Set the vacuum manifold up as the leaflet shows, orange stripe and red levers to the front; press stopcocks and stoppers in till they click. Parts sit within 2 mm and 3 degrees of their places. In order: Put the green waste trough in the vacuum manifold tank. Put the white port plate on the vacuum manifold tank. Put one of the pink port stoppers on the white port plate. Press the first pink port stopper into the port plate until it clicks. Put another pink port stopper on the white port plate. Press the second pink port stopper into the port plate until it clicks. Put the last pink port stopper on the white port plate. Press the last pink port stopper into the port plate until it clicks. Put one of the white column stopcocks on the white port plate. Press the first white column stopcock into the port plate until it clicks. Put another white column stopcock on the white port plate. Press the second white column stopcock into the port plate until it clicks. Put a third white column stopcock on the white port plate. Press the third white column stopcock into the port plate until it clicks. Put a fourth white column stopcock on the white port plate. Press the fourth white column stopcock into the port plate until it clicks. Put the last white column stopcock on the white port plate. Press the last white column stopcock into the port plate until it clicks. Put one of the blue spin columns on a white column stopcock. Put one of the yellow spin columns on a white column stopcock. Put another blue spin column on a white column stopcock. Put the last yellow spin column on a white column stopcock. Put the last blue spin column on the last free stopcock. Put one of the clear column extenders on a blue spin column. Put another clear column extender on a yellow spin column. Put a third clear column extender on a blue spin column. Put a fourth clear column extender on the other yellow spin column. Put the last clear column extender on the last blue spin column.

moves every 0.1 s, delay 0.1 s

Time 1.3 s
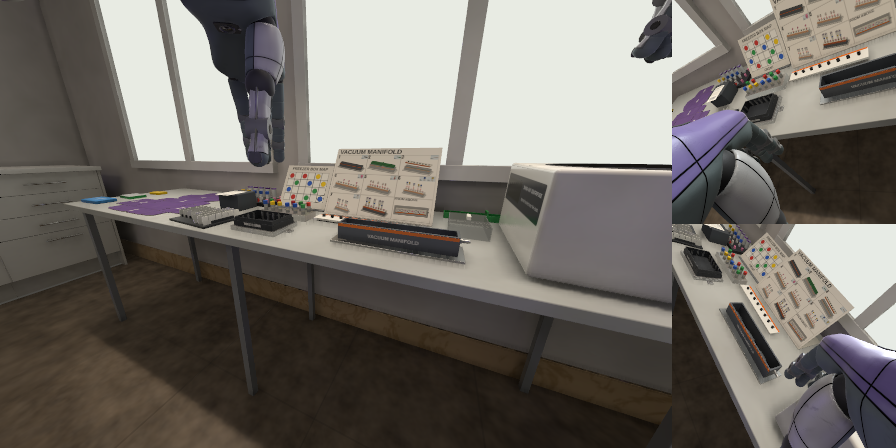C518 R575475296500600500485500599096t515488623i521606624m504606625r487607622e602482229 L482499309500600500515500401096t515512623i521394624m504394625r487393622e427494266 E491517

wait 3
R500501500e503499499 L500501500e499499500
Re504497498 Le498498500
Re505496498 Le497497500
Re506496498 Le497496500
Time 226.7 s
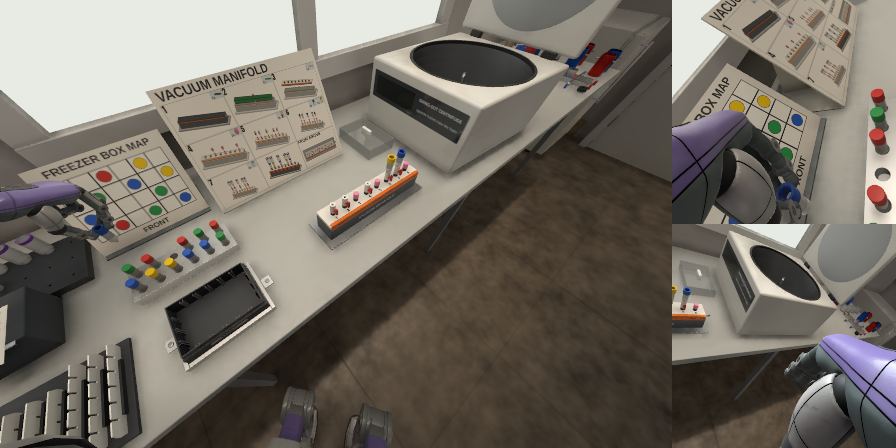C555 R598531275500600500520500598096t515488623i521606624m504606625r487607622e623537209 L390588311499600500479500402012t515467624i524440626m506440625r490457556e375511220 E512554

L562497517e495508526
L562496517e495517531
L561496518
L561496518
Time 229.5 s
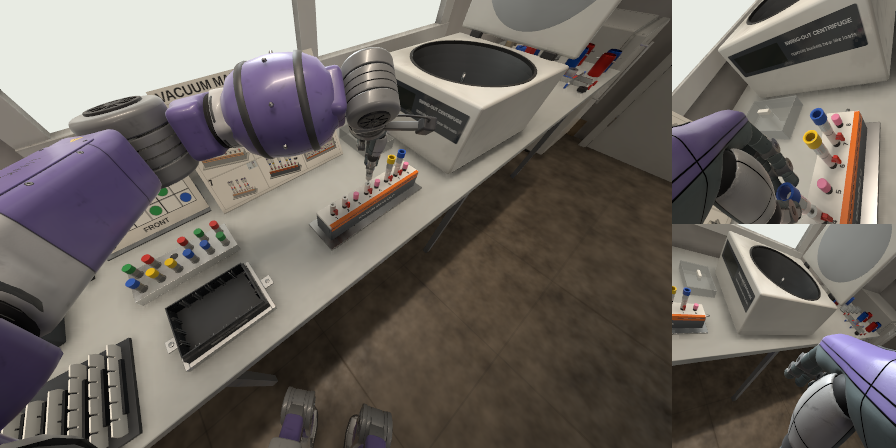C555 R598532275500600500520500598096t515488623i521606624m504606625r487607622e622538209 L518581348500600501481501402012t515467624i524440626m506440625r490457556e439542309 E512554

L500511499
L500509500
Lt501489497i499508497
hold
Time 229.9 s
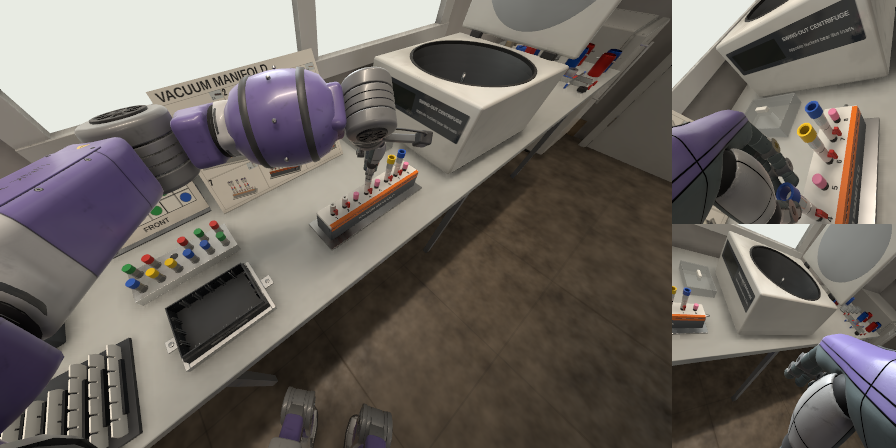C555 R598532275500600500520500598096t515488623i521606624m504606625r487607622e623538209 L518585348500600502481502402012t515467624i524440626m506440625r490457556e439544309 E512554

hold
Lt501494499i499503499m500502499
Lt500499500i500499500m500499500
Lt501500500i500498500
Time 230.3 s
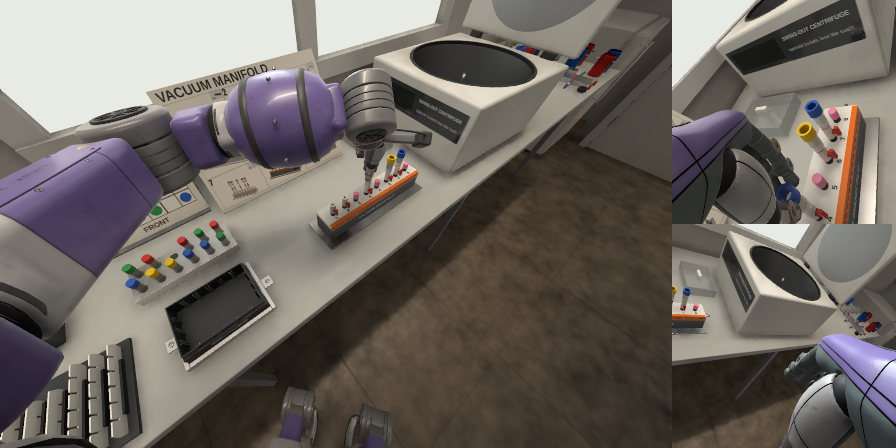C555 R598532275500600500520500598096t515488623i521606624m504606625r487607622e623538209 L518585348500600502481502402013t514468625i524440625m506440625r490457556e439544309 E512554

Lt501501499i500498500m500498500
Lt501502499i500498500m500498500
Lt500503500i500497500m500497500
Lt500507500i500493500m500494500r500501504
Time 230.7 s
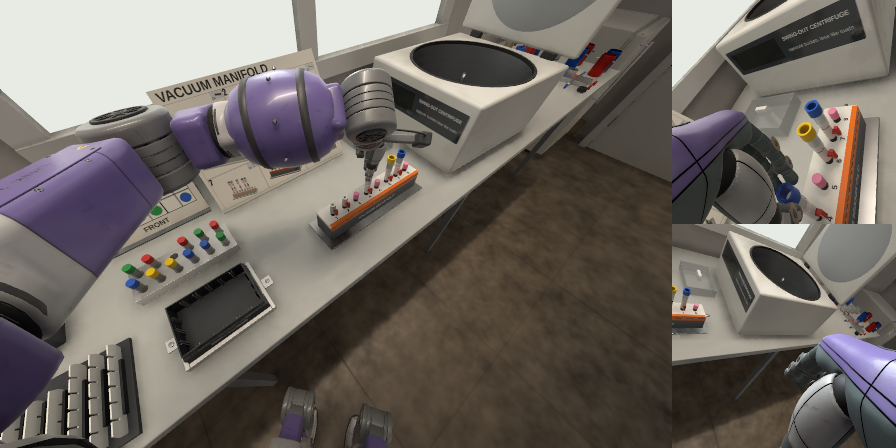C555 R598532275500600500520500598096t515488623i521606624m504606625r487607622e623538209 L518585348500600502481502402018t515470624i524437625m506437625r490457556e439544309 E512554

Lt500505500m500494500r500501505
Lt500504500r500501505
Lr500501505
L493499498500499500500r500501505
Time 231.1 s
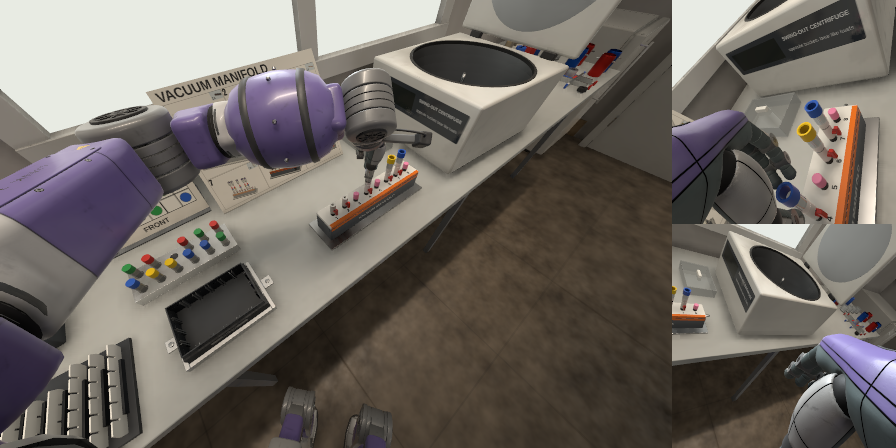C555 R598532275500600500520500598096t515488623i521606624m504606625r487607622e623538209 L518585348500600502481502402029t515475624i524431625m506431625r490459562e439544309 E512554

L481496494500496500500
L464496489500493500500e470497494
L449499483500490500500e458498489
L440503480500487500500e450501483
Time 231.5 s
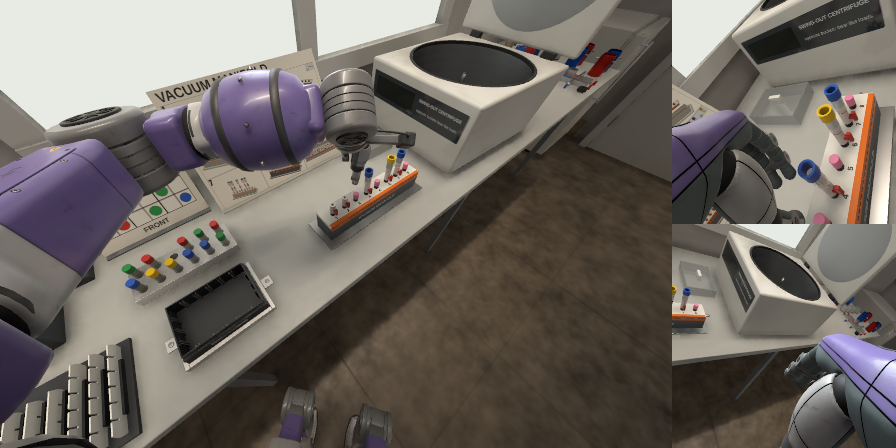C555 R598532275500600500520500598096t515488623i521606624m504606625r487607622e622538209 L504584343500600502490502401029t515475624i524431625m506431625r490459566e427543306 E512554

L437505479499487500500e451499479
L436504479499487500500
L437504479499487500500
L437504479499486500500
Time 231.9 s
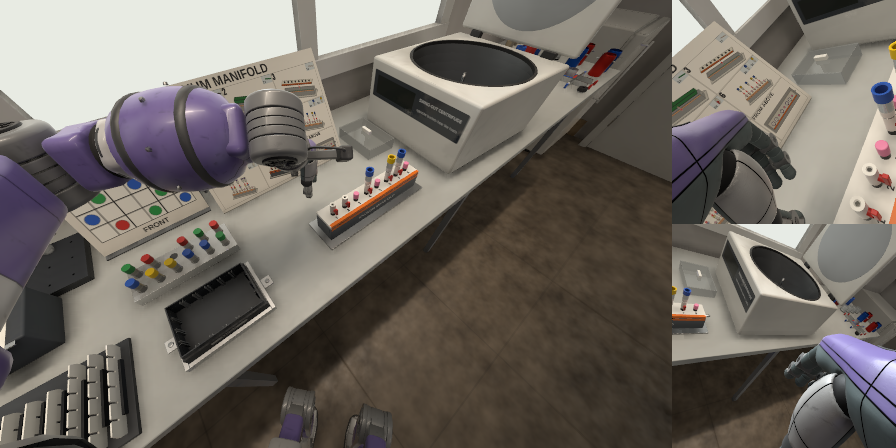C555 R598531275500600500520500598096t515488623i521606624m504606625r487607622e623538209 L478585334501600502509502400029t515475624i524431625m506431625r490459566e405543295 E512554

L437505479499486501500
L437505479499487501500e456484457
L437504480499487500500
L437504480500487500500
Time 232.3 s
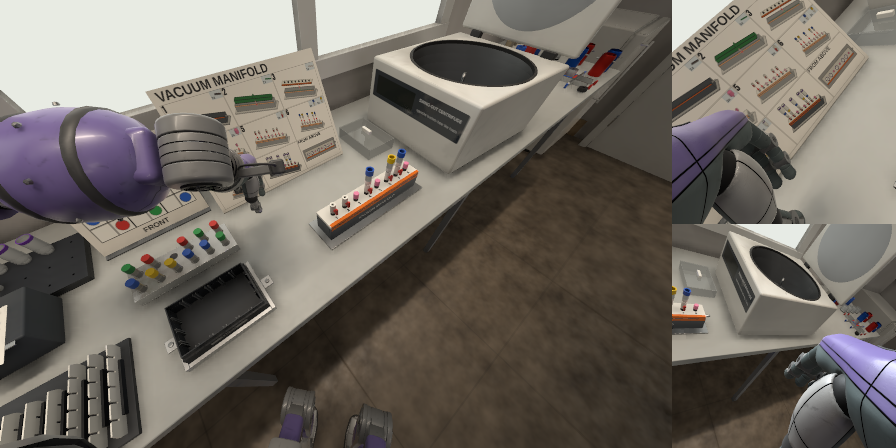C555 R598531275500600500520500598096t515488623i521606624m504606625r487607622e623538209 L451587325500600501529501404029t515475624i524431625m506431625r490459566e386537276 E512554

L437504479500487501500
L436504479499487501500
L437504479499487500500
L437504479500487500500
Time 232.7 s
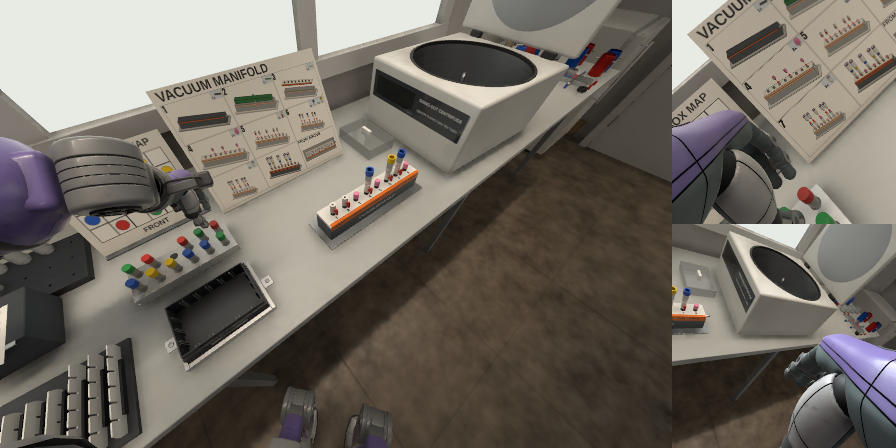C555 R598531275500600500520500598096t515488623i521606624m504606625r487607622e623538209 L425589316500600501546501411029t515475624i524431625m506431625r490459566e375525251 E512554

L437504479500486500500e493471444
L436504479500486500500e499475448
L437504479500487500500e503477454
L435504479499487500500e505478458
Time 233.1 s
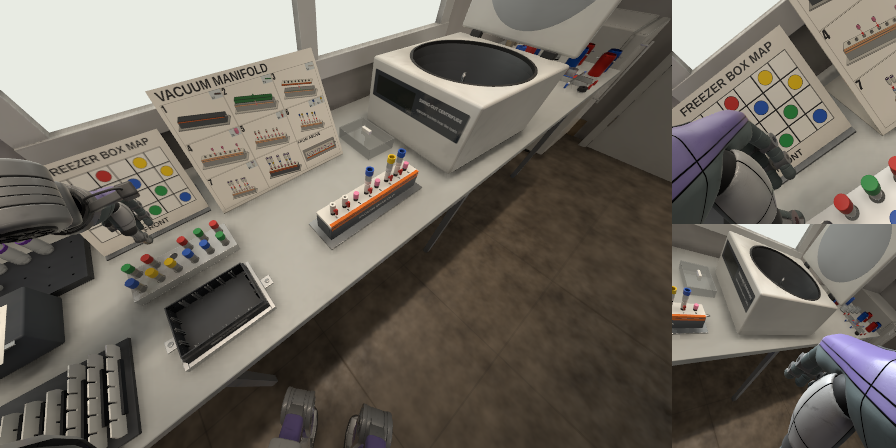C555 R598531275500600500520500598096t515488623i521606624m504606625r487607622e623538209 L398591307500600501563501422029t515475624i524431625m506431625r490459566e374513229 E512554

L436504479499487500500
L436504479500486500500
L437503479500486501500
L438504479500487501500
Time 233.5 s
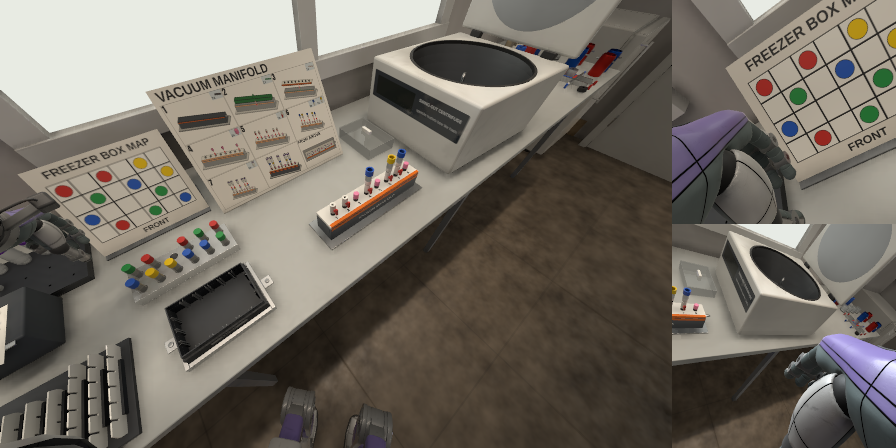C555 R598531275500600500520500598096t515488623i521606624m504606625r487607622e623538209 L371592298500600501577500436029t515475624i524431625m506431625r490459566e377507217 E512554

L438504479500487500500e504496488
L437504479500487500500e502499492
L437504479500487500500e500501500
L437504479499487501500e499500504
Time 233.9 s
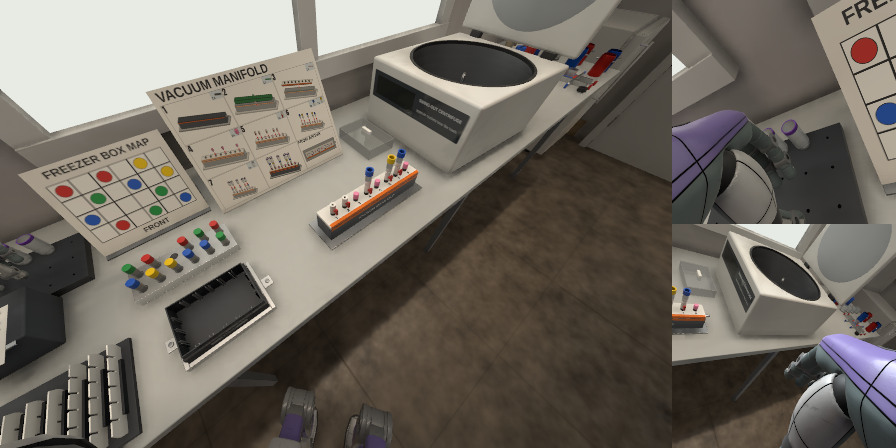C555 R598532275500600500520500598096t515488623i521606624m504606625r487607622e623538209 L345594289500600501587500451029t515475624i524431625m506431625r490459566e378505214 E512554

L436504479499487501500e497503509
L437503480500487500500e496505512
L440504480500487500500e495509515
L447503483500488501500
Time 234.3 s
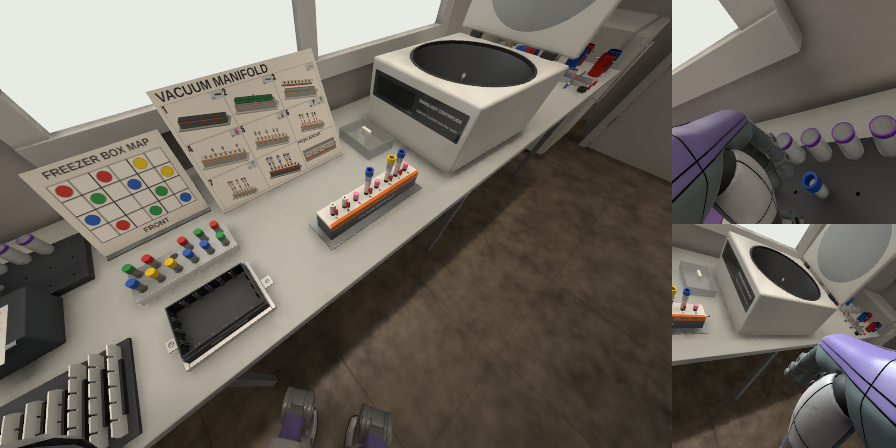C555 R598531275500600500520500598096t515488623i521606624m504606625r487607622e623538209 L318596280501600500595499469029t515475624i524431625m506431625r490459566e376507219 E512554

L462502488500492501500
L475501492500495501500
L484501495500496501500
L490501498
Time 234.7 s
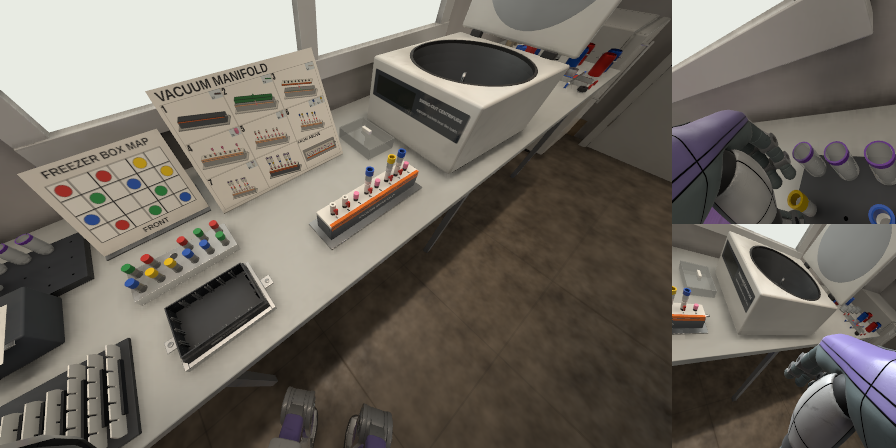C555 R598531275500600500520500598096t515488623i521606624m504606625r487607622e623537209 L306596276500600500598500478029t515475624i524431625m506431625r490459566e375510223 E512554

hold
hold
hold
L501509499
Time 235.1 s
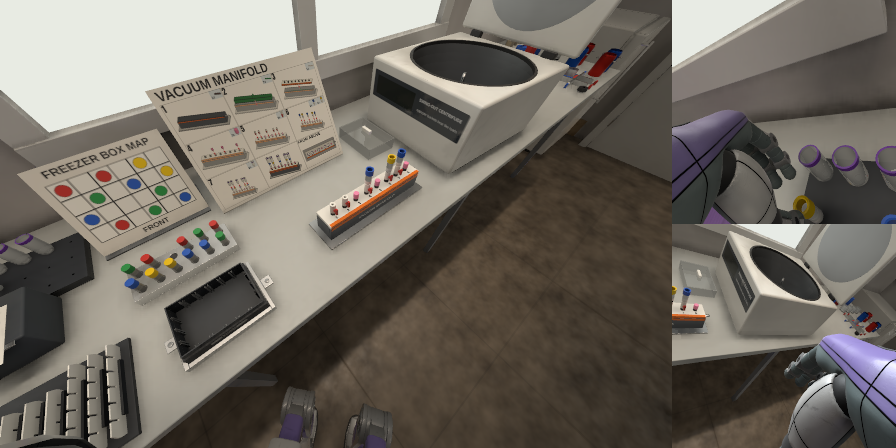C555 R598531275500600500520500598096t515488623i521606624m504606625r487607622e623537209 L305596276500600500598500478029t515475624i524431625m506431625r490459566e375511223 E512554

L501517499
L501520500
L500516500
L500510500
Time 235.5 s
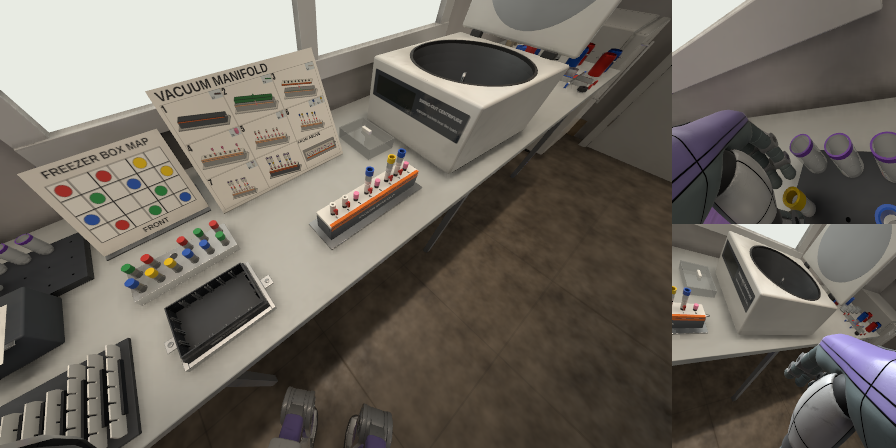C555 R598531275500600500520500598096t515488623i521606624m504606625r487607622e623537209 L305603275500600500598500478029t515475624i524431625m506431625r490459566e374513226 E512554

hold
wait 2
Lt500496500i500505500m500505500
hold
Lt500496500i500506500
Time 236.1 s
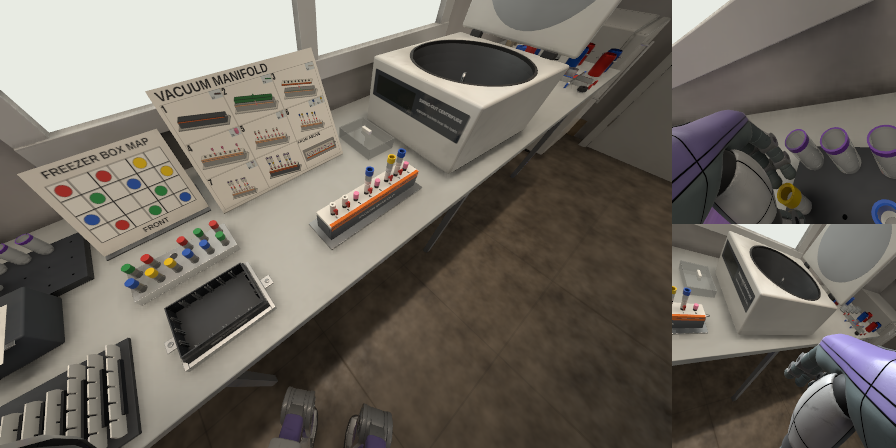C555 R598531275500600500520500598096t515488623i521606624m504606625r487607622e623537209 L305604275500600500598500478026t515474624i524433626m506433625r490459566e374514226 E512554

Lt500496500i500506500m500505500
Li500506500m500505500
Lt500497500i500506500m500505500
Lt500496500i499506500m500505500
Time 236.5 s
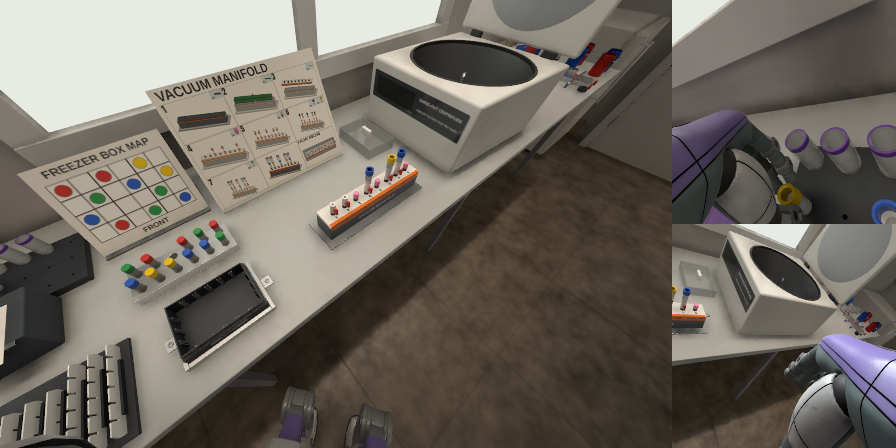C555 R598531275500600500520500598096t515488623i521606624m504606625r487607622e623537209 L305604275500600500598500478015t515470624i524440626m506439625r490459566e374514226 E512554

Lt500501500i499500499m500505500
Lt500498500i499503499m500501500
Lt501493498i499504498m500501498r500500499
Lt501487497i499506499m500502498r500500497
